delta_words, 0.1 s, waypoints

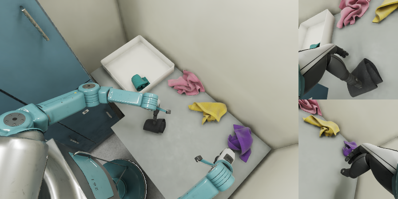R 265 836 88, 0 100 0, 77 0 64, 29, tips 15 25 124, 21 69 125, 4 69 125. L -25 886 327, -5 93 -37, -12 -38 -92, 96, tips 15 10 124, 21 -103 125, 4 -105 125. Base. Camera 1744, -6 90 43, 100 7 0

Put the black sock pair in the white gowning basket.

R up 1 away 1 open 1t500500500i500500500m500500500 L left 1 up 10 tipaway 3t500502499i500497499m500499500 B500500500
